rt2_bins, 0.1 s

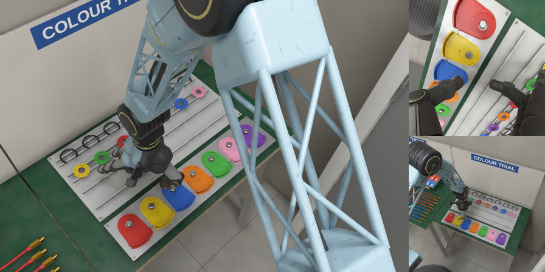R 639 -44 53, 0 0 -100, 84 54 1, 52, tips 0 -39 164, 30 125 157, 0 36 164, -30 119 162. Camera 186 172 951, 44 -38 -81, -58 -81 6

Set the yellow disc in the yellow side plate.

0 135 134 128 129 127 143 167 128 124 130 128 126 130 128 127 126 128 126 131
